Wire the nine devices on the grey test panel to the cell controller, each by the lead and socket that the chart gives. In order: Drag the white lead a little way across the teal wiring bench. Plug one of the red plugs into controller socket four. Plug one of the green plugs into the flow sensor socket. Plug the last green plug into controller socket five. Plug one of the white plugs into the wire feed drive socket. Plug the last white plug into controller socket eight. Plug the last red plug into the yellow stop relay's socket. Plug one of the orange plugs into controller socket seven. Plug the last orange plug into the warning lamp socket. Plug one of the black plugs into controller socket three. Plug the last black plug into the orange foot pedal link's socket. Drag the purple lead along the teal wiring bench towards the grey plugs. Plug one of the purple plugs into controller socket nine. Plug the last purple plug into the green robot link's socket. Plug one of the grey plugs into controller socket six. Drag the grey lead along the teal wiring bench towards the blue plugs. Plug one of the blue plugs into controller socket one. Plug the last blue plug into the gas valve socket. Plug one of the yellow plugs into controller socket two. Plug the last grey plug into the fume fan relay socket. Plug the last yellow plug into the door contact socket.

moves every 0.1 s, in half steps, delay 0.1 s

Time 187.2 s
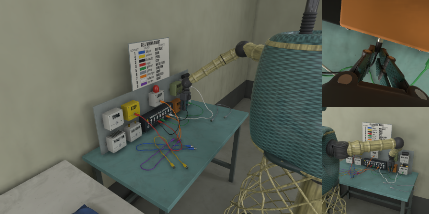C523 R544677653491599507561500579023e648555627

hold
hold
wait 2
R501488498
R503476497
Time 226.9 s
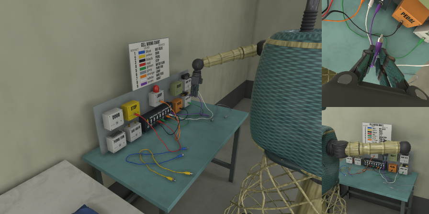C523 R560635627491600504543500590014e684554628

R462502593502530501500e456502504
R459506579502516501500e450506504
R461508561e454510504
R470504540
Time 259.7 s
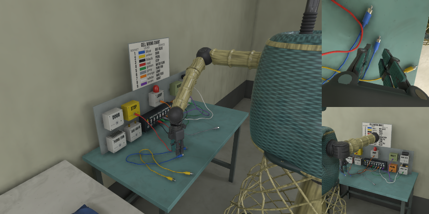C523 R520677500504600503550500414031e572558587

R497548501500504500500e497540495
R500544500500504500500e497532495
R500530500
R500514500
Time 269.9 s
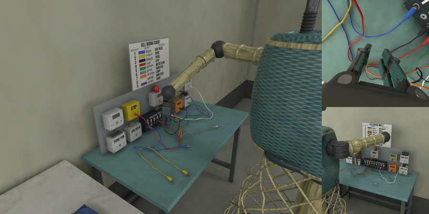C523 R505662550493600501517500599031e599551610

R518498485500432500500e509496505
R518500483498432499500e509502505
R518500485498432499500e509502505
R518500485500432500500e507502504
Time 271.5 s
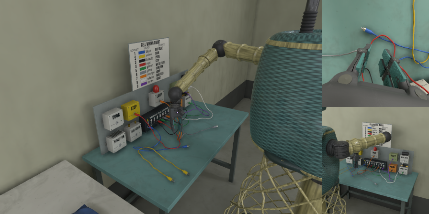C523 R521662537503600492405500470031e602550611

R520514484498432499500e489502494
R521520482498432499500e487504494
R521522482500432500500e487508494
R522524480500432500500e484512490
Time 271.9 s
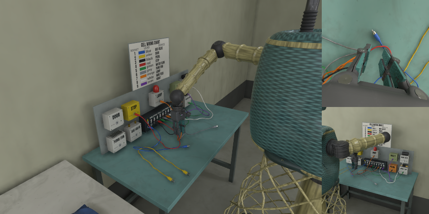C523 R526666533507600494436500423031e599552610

R523524480498434499500e486512491
R523524482500434500500e484506490
R520524484500436500500e479502487
R518522483500440500500e481506487
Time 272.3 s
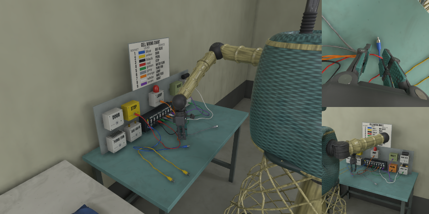C523 R531672529509600498481500402031e595553607

R518520485500450500500
R514514490498464499500
R506506494500476500500
R504504495500486500500
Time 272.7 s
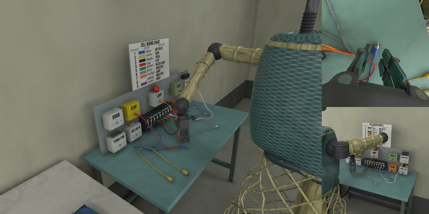C523 R534675527509600501509500400031e593554606

hold
hold
hold
R502508501499502502500
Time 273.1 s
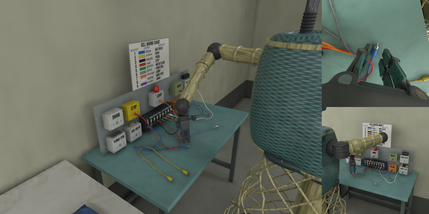C523 R534675527509600501513500401031e592554605

R503520499500504506495e508518507
R504536499499506510500e510530508
R504546501499506510500
R502546501499504508500e507534504
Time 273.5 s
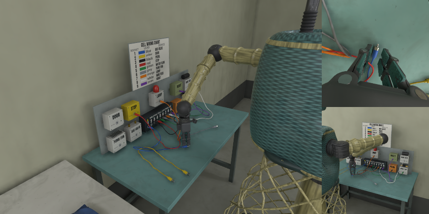C523 R534681527504600500510500400026e594557606

R498534499e502526501
R498522499
R492508499
R478506497
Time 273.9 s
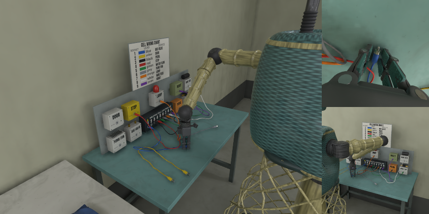C523 R534687527502600500508500400026e594562606

R465506497
R465506497
R473506499e490510492
R486506497
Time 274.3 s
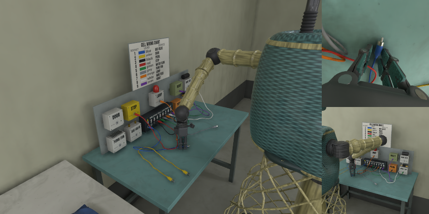C523 R528687526502600501508501400026e590562604

hold
hold
R494504498499498496500
R493504496499496491500
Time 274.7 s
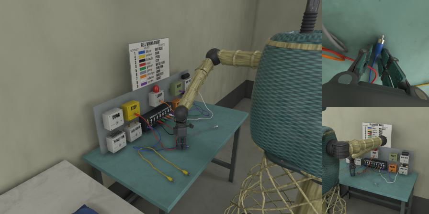C523 R528687526502600501508500400026e590563604

R494504494499496489500
R496504494499496489473
R497504495501496492500
hold
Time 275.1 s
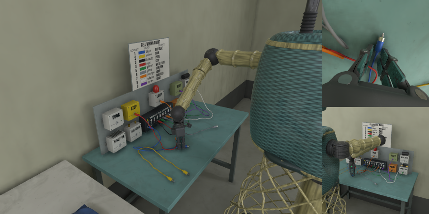C523 R526687526509600502511501401014e586562601

hold
hold
hold
R501494498498500499500
R501482496498504499500
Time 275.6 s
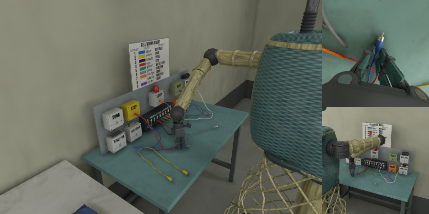C523 R526686525509600501511500401013e586562601

R501472490498516499500e508490507
R503468478498530499500e510498508
R505470466496546501500
R504474457493556502500
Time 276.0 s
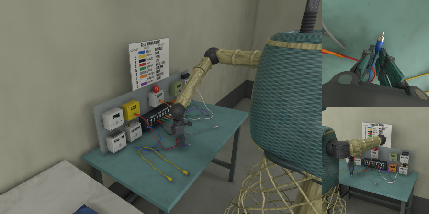C523 R527681522509600498495499400013e588561602

R506480451493564502500e510512508
R504476451494568504500e510510508
R503478453494568504500e507510504
R496476454494568504500e504512501
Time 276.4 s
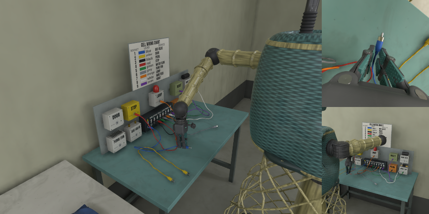C523 R528676512503599490449493414013e589562603

R486480459494568504500e499514497
R474478466496568507500e494512494
R463478473497568508500e492514493
R457480477497568508500e489516490
